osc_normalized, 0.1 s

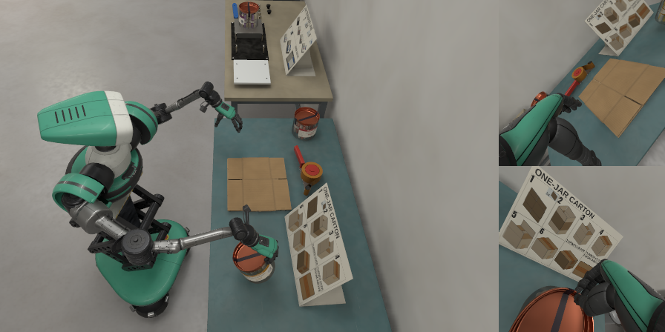R 726 -140 958, 4 0 -100, 99 16 4, 0, tips 15 37 124, 20 51 124, 3 51 125, -11 44 119, -27 49 109. L 390 450 986, 0 0 -100, -100 0 0, 96, tips 15 12 123, 21 -106 124, 4 -106 125, -13 -107 122, -28 -104 102. Base. Camera 767 -756 2209, -13 63 -77, 97 25 4

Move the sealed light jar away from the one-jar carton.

[0.015, -0.139, 0.003, 0.008, 0.019, -0.019, 0.99, 0.000, 0.000, 0.000, 0.000, 0.000, 0.000, 0.000, 0.000, 0.000, 0.000, 0.000, 0.000, 0.000, 0.000, 0.000, 0.000, 0.000, 0.000, 0.000, 0.000, 0.000, -1.00, 0.000, 0.000, 0.000, 0.000, 0.000, 0.000, 0.000, 0.000, 0.000, 0.000, 0.000, 0.000, 0.000, 0.000, 0.000, 0.000, 0.000, 0.000]
